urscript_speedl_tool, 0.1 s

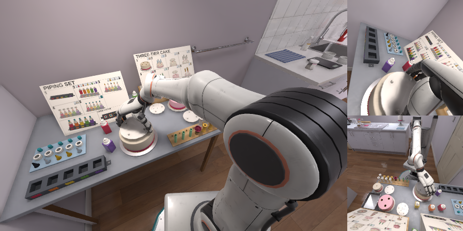R -201 534 437, 0 100 0, -96 0 27, 136, tips 21 -17 174, 30 154 174, 6 155 175, -17 150 173, -40 146 146. Base. Camera 1459, 0 72 70, 100 0 0

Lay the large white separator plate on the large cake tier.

speedl(in_tool([0.000, -0.001, 0.019, 0.03, -0.08, -0.04]), a=5)
rq_move(3)
set_thumb([0.000, 0.000, 0.000])
set_index([0.000, 0.000, 0.000])
set_middle([0.000, 0.000, 0.000])
set_ring([0.000, 0.000, 0.000])
set_little([0.000, 0.000, 0.000])
set_base([0.000, 0.000, 0.00])
